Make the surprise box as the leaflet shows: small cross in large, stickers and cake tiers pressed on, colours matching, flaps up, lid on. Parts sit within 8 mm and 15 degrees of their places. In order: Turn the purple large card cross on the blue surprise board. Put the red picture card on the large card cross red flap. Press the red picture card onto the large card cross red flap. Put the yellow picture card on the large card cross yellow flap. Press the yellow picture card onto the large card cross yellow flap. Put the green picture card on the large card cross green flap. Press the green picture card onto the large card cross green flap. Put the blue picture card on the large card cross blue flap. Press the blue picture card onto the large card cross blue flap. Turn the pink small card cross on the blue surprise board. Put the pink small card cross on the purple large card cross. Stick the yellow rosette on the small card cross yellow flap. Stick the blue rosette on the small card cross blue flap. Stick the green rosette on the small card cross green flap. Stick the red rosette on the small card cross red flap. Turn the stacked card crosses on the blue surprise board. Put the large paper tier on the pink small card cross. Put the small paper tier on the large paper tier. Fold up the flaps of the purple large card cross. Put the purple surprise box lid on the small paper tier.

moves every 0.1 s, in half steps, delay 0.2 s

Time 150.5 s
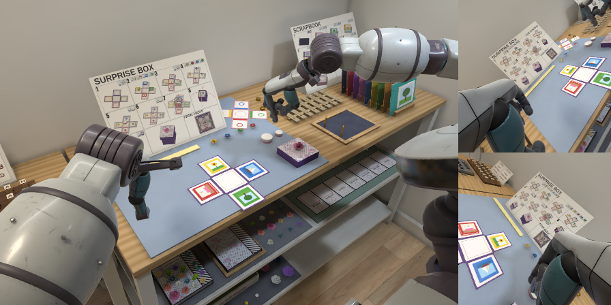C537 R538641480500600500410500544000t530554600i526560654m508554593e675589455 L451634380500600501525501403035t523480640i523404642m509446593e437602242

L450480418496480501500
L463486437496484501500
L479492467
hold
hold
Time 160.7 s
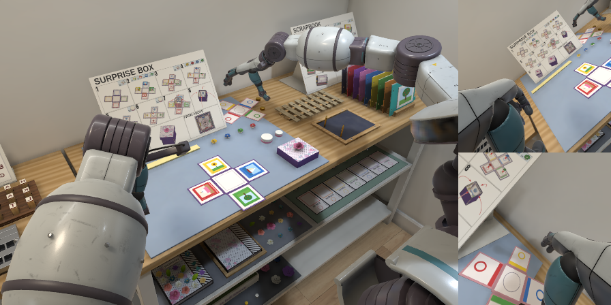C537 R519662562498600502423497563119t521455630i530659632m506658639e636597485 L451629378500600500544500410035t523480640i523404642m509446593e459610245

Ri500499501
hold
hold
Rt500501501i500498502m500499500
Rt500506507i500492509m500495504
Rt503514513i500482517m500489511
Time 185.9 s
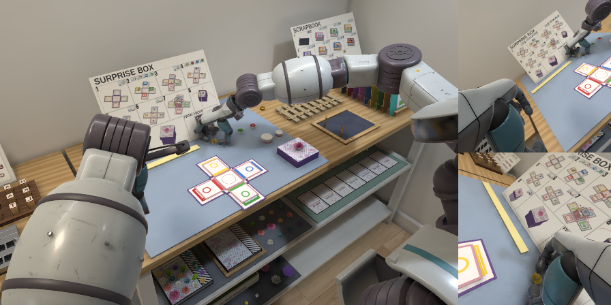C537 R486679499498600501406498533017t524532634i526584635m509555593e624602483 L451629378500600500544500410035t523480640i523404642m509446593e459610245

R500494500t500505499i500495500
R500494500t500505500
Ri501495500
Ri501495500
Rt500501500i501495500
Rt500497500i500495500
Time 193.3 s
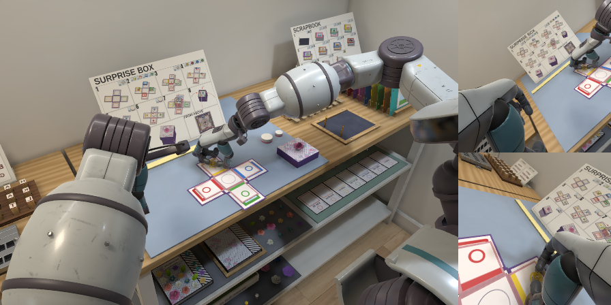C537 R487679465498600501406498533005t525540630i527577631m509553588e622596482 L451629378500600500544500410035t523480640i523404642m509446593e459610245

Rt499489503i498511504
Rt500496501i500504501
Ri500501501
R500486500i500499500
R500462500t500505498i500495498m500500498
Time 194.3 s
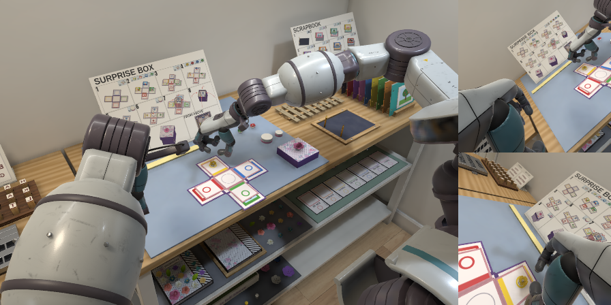C537 R489668471498600501406498533008t525538631i527579633m509554589e625592482 L451629378500600500544500410035t523480640i523404642m509446593e459610245

R530500613
R530502611
R531508607
R524522586e517524506
R515542552e503520504
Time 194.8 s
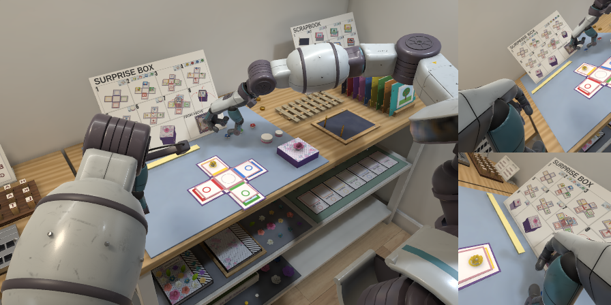C537 R496667498498600500406498533016t524533633i526584635m509554593e634595484 L451629378500600500544500410035t523480640i523404642m509446593e459610245

R505542522e498516502
Re496512503
Le498504502
hold
R500496500500500500500
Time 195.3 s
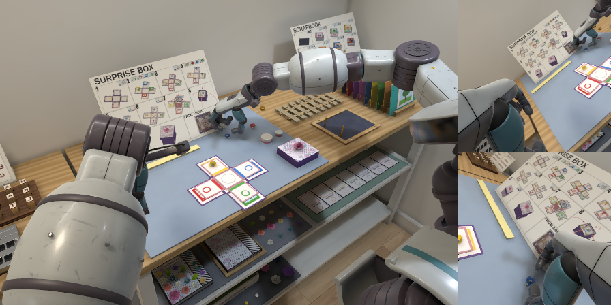C537 R499674508498600500406498533016t524533633i526584635m509554593e636600485 L451629378500600500544500410035t523480640i523404642m509446593e458610245

hold
R498502500
R498504500
R502516498
R503530495
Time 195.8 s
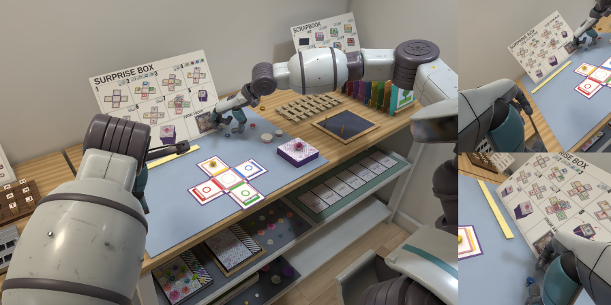C537 R498674508498600500406498533016t524533633i526584635m509554593e636599485 L451629379500600500544500410035t523480640i523404642m509446593e459610245

R504534497
R502526500
R500514500
hold
hold
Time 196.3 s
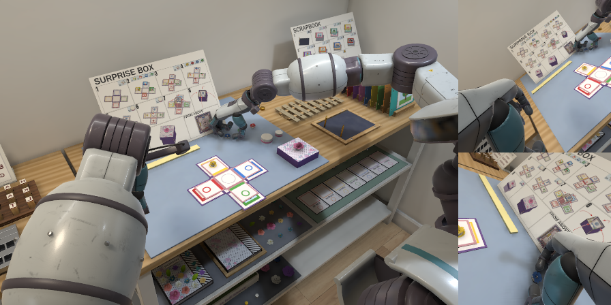C537 R499680507498600500406498533016t524533633i526584634m509554593e636602485 L451629379500600500544500410035t523480640i523404642m509446593e459610245

Ri499500501
hold
Rt499499500
Rt500500501
R500500500t500504500i500497501
R500494500t500505500i500496501
R500492500i501495500
Ri501495500
Rt500501500i501495500
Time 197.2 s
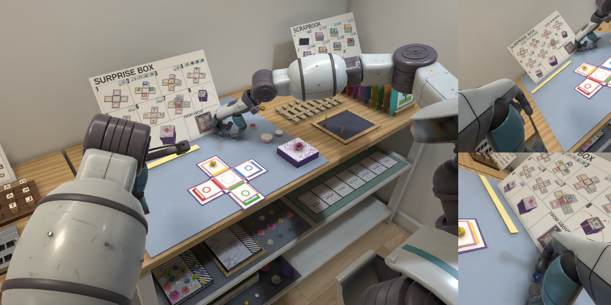C537 R499679507498600500406498533012t524535633i526581636m509554593e636603485 L451629378500600500544500410035t523480640i523404642m509446593e459610245

Rt500501500i500495500
Rt500502500i500500499
Rt500503500i500501499
Rt500504500
Rt500504500
Rt500504500
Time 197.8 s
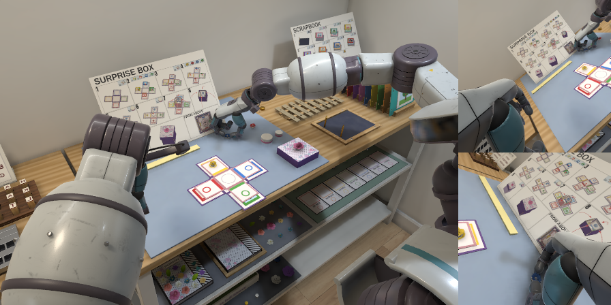C537 R499678507498600500406498533006t524539633i526577635m509554593e636602485 L451629378500600500544500410035t523480640i523404642m509446593e459610245

Rt500500499i500498499
Rt500501498i500497499m500500496
hold
Rt500502499i500497499m500500496
Rm500500496
Rm500500496
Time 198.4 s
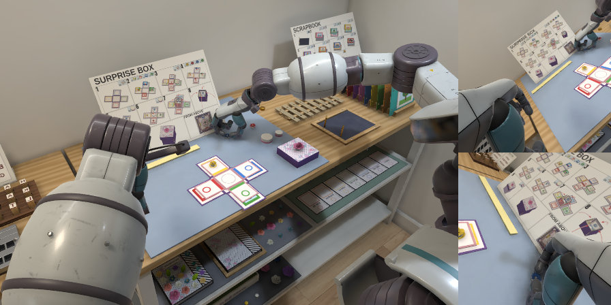C537 R499678507498600500406498533004t524541632i526576635m509554590e636602485 L451629378500600500544500410035t523480640i523404642m509446593e459610245

Rm500500496
Rm500500496
hold
Rm500501497
hold
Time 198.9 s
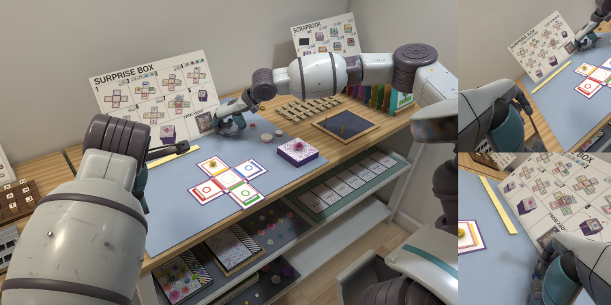C537 R499678507498600500406498533004t524541632i526576635m509555584e636602485 L451629378500600500544500410035t523480640i523404642m509446593e459610245

hold
R500486500
R502468498
R504446487
R510440470t500501500m500499502e518462496 Le500500502
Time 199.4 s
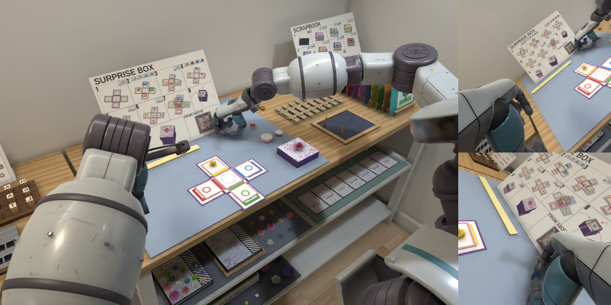C537 R499677507498600500406498533004t524541633i526576635m509556581e636602485 L451629379500600500544500410035t523480640i523404642m509446593e459610245

R522456442m500499503e528460496
R533482419i500498500e536470497
R537498404m500500502e540482498
R537498400e534480497
R537500400
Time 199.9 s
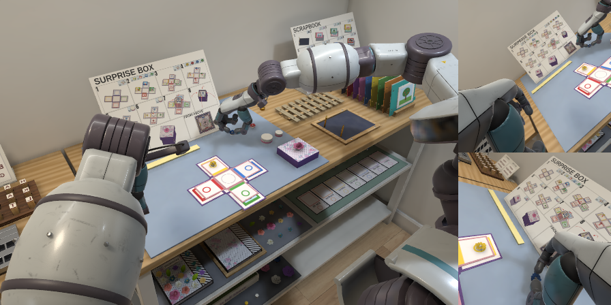C537 R504667494498600501406498533004t524541633i526576635m509554584e642595485 L451629378500600500544500410035t523480640i523404642m509446593e459610245

R535498400t501502500i501497499
R537500402t501503499e520490497
R533504406m500500499e518486498
R527520430t500504499i500497498m500500498
R514530458m500501497
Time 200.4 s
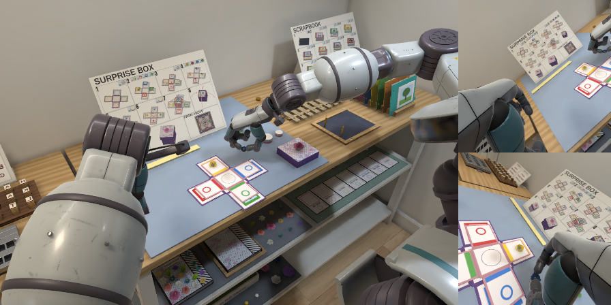C537 R514667469498600501406498533004t524541633i527575635m509555584e650591484 L451629378500600500544500410035t523480640i523404642m509446593e459610245

R506528483
Rt500502499m500500499
R500502500500500500500i500498499m500499502
hold
Rm500500503
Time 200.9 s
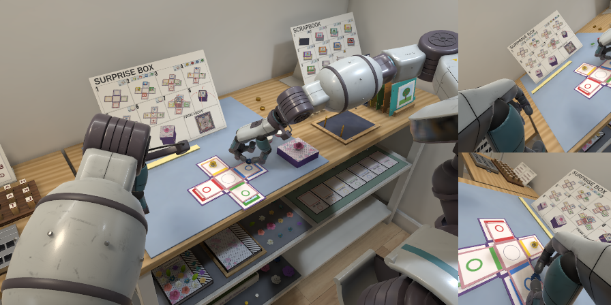C537 R516672461499600500406498533004t524541633i526576635m509555581e650593484 L451629379500600500544500410035t523480640i523404642m509446593e459610245

R500508502
R498524502
R498534502
R498532500
R500522500
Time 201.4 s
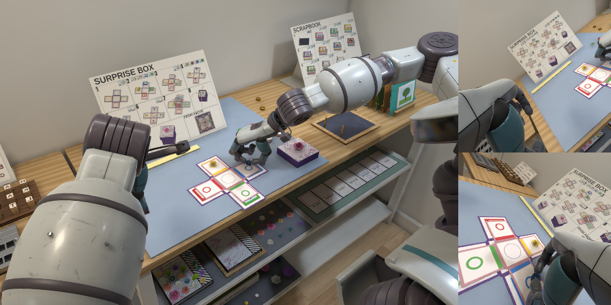C537 R516673461498600501406498533004t524541633i526576635m509555585e650594485 L451629378500600500544500410035t523480640i523404642m509446593e459610245

R500512500
hold
hold
Ri501497499
hold
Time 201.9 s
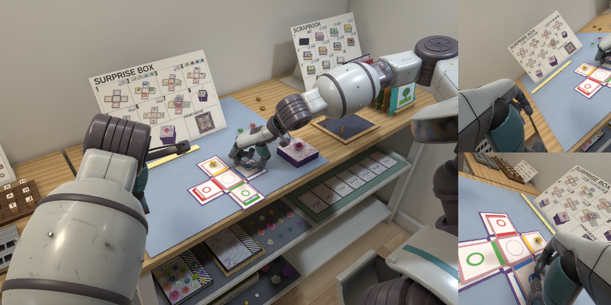C537 R516678461498600501406498533004t524542633i526576635m509555585e649597485 L451629378500600500544500410035t523480640i523404642m509446593e459610245

Rt501503500i501496499m500500499
Rm500500498
Rm500500497
hold
Rm500500498
hold
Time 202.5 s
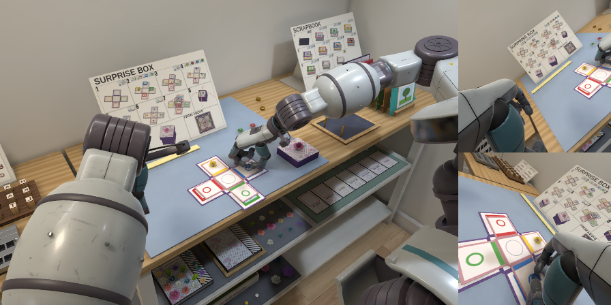C537 R516678462498600501406498533003t524542633i527576635m509555583e649597485 L451629378500600500544500410035t523480640i523404642m509446593e459610245

hold
R500500500
hold
hold
hold
R500500500
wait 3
R500502500t500502500i500497499
R500504500t500501500i500499500
R500508500t500499500i500501500
hold
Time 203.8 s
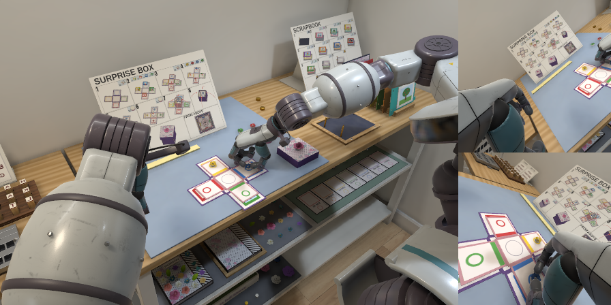C537 R516677461498600501406498533003t524542633i527576635m509555581e649596485 L451629378500600500544500410035t523480640i523404642m509446593e459610245

Rt500498500i500502500
Rt500498500
Rt500496500i499504500
Rt500491502i499508500m500499504
Rt500490500i498510500m500500507
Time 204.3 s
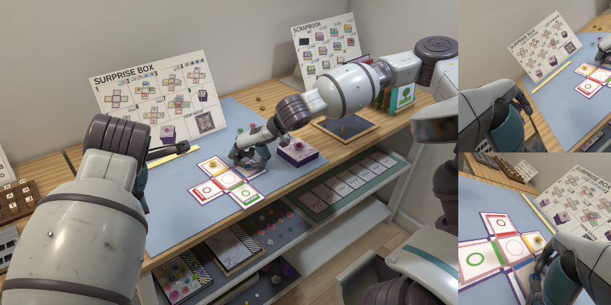C537 R516678461498600501406498533006t524540633i527578635m509555581e649597485 L451629378500600500544500410035t523480640i523404642m509446593e459610245

Rt500494500i499506500m500500508
Ri500501500m500500507
Rm500500505
Ri500499500
hold
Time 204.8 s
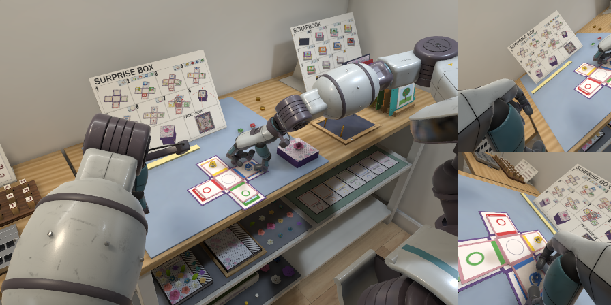C537 R516678461498600501406498533020t524530633i525587635m509554590e649597485 L451629378500600500544500410035t523480640i523404642m509446593e459610245

hold
R500476500t500502500i500498500m500500501
R501452506t500502499m499500500
R498438529t500501500i500499500e515466494
R496446555t500501499i500498499e513472494
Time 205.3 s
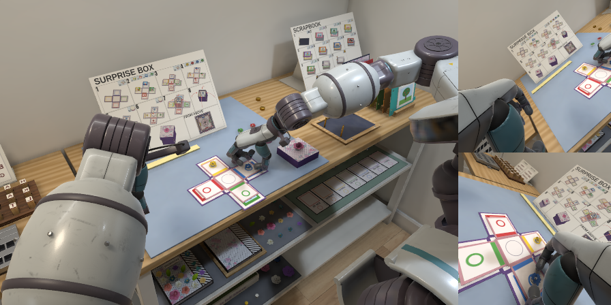C537 R516676462498600501406498533018t524531633i525585635m509554593e649597485 L451629379500600500544500410035t523480640i523404642m509446593e459610245

R492466586t500501500i500500501e512484496
R492488604i500500501m501500501
R492500614i500501500
R492502614t500499500
R491500612500500500500t500499500e492512503 Le500502500
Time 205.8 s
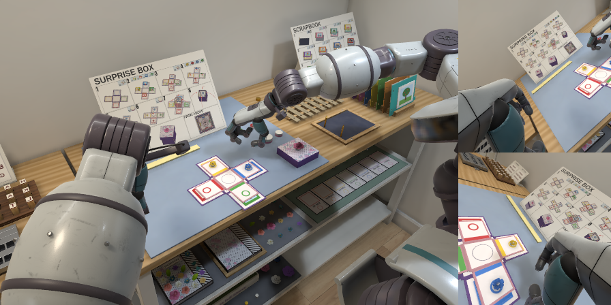C537 R514666480498600500406498533016t524533633i525584636m508554593e653592484 L451629378500600500544500410035t523480640i523404642m509446593e459610245

R489498613e486510502
R489504611e480514503
R492514604
R494530574
R498544541
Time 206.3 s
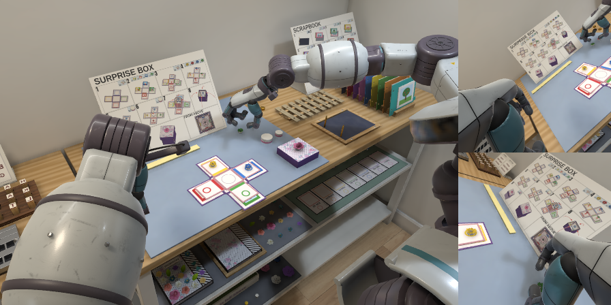C537 R512667508499600500406499533017t524532633i526584635m509554593e650596485 L451629378500600500544500410035t523480640i523404642m509446593e459610245

R500536512
R500514502
hold
hold
hold
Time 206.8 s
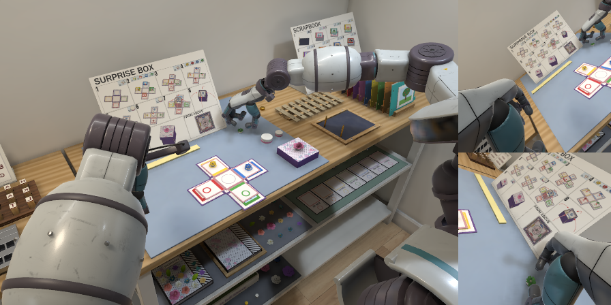C537 R511673516498600500406498533017t524532633i526584635m509554593e647602486 L451629379500600500544500410035t523480640i523404642m509446593e459610245

R495516495
R493532491e488508502
R493536491e488510502
R497526496e494506501
R500512498
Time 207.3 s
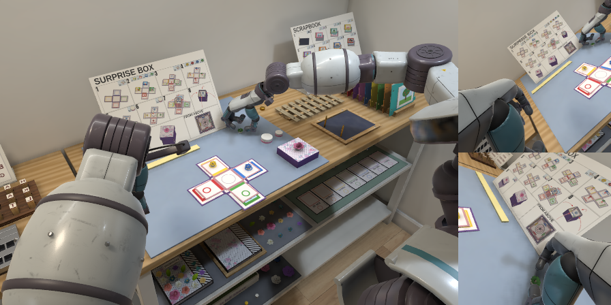C537 R510677515498600500406498533017t524532633i526584635m509554593e646603486 L451629378500600500544500410035t523480640i523404642m509446593e458610245

hold
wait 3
Ri500500501
Rt500501500i500499501
R500496502t500505500i500496500
R500494502i500495500
